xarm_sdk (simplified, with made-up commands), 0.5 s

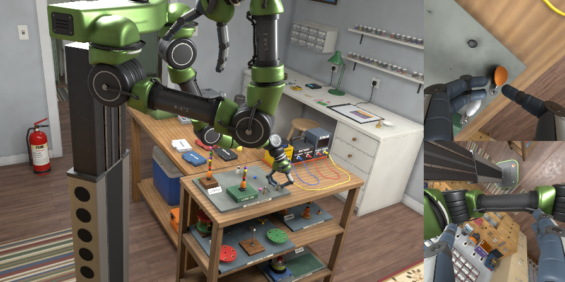R 307 -206 1678, -37 -2 -93, 93 -1 -37, 126, tips 0 -75 145, 12 74 147, -12 74 147. L 540 532 905, 0 0 -100, 98 -18 0, 21, tips 0 20 129, 12 -18 131, -12 -19 131. Base. Camera 586 -1089 1884, -22 87 -44, 96 28 8
right.set_servo_cartesian([307.0, -206.3, 1677.6, -158.4, 1.2, 90.2])
right.set_gripper_position(850)
right.move_thumb(0.0, -75.3, 145.4)
right.move_index(11.5, 73.6, 146.7)
right.move_middle(-11.5, 73.6, 146.7)
left.set_servo_cartesian([539.7, 531.7, 904.9, 179.8, 0.1, 79.6])
left.set_gripper_position(142)
left.move_thumb(0.0, 19.7, 129.4)
left.move_index(11.5, -18.4, 130.5)
left.move_middle(-11.5, -18.5, 130.7)
base.move(0.0, 0.0, 0.0)

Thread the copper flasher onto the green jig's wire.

right.set_servo_cartesian([306.9, -206.2, 1677.6, -158.4, 1.3, 90.2])
right.move_thumb(0.0, -74.9, 145.6)
left.set_servo_cartesian([539.9, 531.7, 905.1, 179.8, 0.1, 79.5])
left.set_gripper_position(25)
left.move_thumb(0.0, 10.4, 129.4)
left.move_index(11.5, -9.3, 130.6)
left.move_middle(-11.5, -9.4, 130.8)
base.move(0.0, -0.2, 0.0)
